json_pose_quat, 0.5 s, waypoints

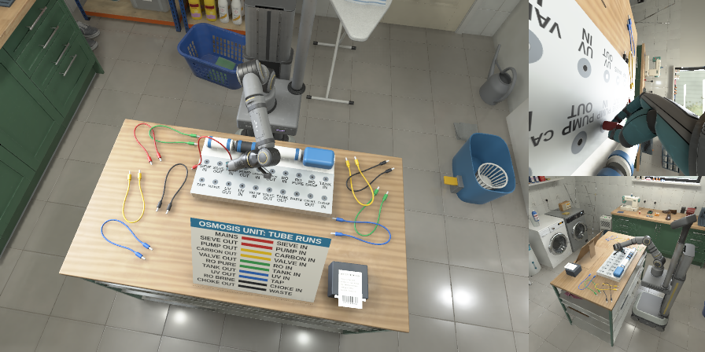R 469 -52 62, -53 -30 -79, 49 -87 1, 0, tips 8 33 103, 13 50 106, 6 38 54. Base. Camera 1072 141 1191, -45 -5 -89, -15 99 2
{"arm": {"position": [0.469, -0.052, 0.062], "rotation": [0.084, 0.916, 0.239, -0.311], "gripper": 0.000, "thumb": [0.008, 0.033, 0.103], "index": [0.013, 0.050, 0.106], "middle": [0.006, 0.038, 0.054]}, "base": [0.000, 0.000, 0.000]}

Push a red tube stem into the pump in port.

{"arm": {"position": [0.472, -0.050, 0.061], "rotation": [0.082, 0.916, 0.241, -0.310], "gripper": 0.019, "thumb": [0.013, 0.018, 0.104], "index": [0.013, 0.061, 0.105], "middle": [0.005, 0.037, 0.063]}}
